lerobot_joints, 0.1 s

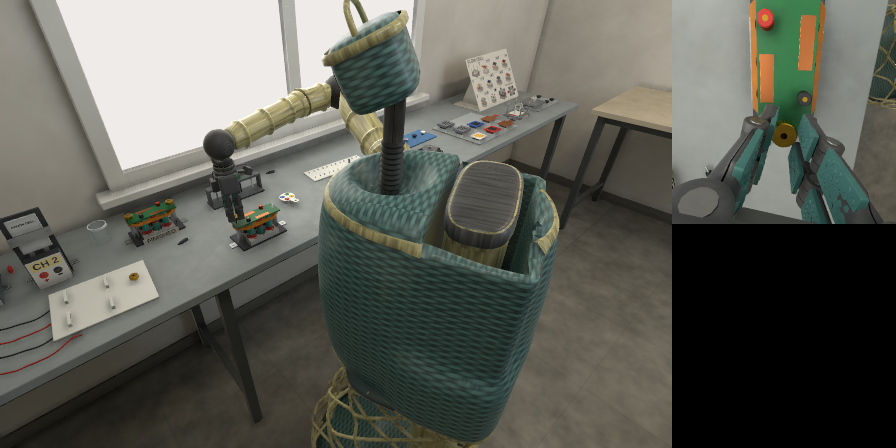R joints 111 47 77 123 104 84 -156, 596 -128 971, -1 0 -100, -77 64 0, 22. Torso joints 566. Base. Camera -150 647 1637, 37 -73 -58, -90 -43 -3
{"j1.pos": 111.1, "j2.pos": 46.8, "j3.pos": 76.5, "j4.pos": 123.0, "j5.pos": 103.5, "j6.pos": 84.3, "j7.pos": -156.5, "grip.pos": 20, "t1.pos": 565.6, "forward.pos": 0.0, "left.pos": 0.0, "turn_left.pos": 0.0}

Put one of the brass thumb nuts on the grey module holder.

{"j1.pos": 111.1, "j2.pos": 46.9, "j3.pos": 76.5, "j4.pos": 123.0, "j5.pos": 103.4, "j6.pos": 84.3, "j7.pos": -156.5, "grip.pos": 0, "t1.pos": 565.6, "forward.pos": 0.0, "left.pos": 0.0, "turn_left.pos": 0.0}
